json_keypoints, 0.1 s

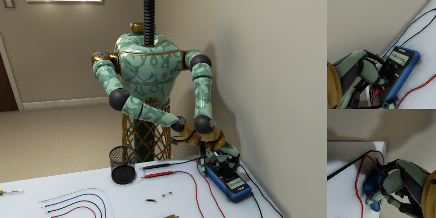R 434 168 23, 69 16 -71, -22 97 0, 81, tips 12 -12 103, 17 85 105, 3 81 106. L 478 180 49, 0 0 -100, -4 -100 0, 15, tips 4 -19 105, 22 -58 105, 6 -37 60. Camera 968 -173 588, -84 22 -49, 24 97 3
{"right": {"points": [351.2, 149.7, 107.4, 445.4, 119.4, 22.8, 422.8, 217.4, 22.4], "thumb": [12.3, -11.7, 102.6], "index": [16.6, 85.3, 104.9], "middle": [2.7, 81.0, 105.8]}, "left": {"points": [478.4, 180.4, 169.0, 477.8, 162.5, 49.0, 479.1, 197.6, 48.9], "thumb": [4.4, -19.3, 104.5], "index": [21.6, -57.6, 105.4], "middle": [5.5, -36.6, 60.2]}}

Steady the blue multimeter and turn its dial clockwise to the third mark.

{"right": {"points": [351.8, 150.0, 106.4, 444.5, 126.2, 21.8, 425.3, 211.1, 21.8], "thumb": [15.3, 6.3, 106.6], "index": [17.6, 77.3, 106.9], "middle": [2.8, 68.3, 105.3]}, "left": {"points": [478.7, 180.5, 168.6, 477.8, 160.0, 48.7, 479.4, 200.0, 48.5], "thumb": [5.9, -15.3, 104.5], "index": [20.7, -60.6, 105.4], "middle": [5.4, -36.8, 59.7]}}
